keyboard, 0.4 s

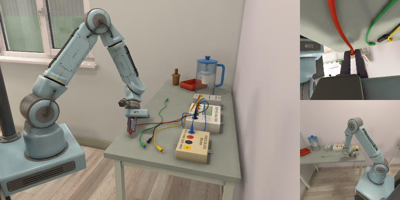R -85 452 855, -8 74 -67, 98 -6 -18, 11. Base. Camera 1268, 0 35 94, 100 0 0

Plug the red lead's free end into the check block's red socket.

> d17 r42 s4 i8 e9 l10 x11
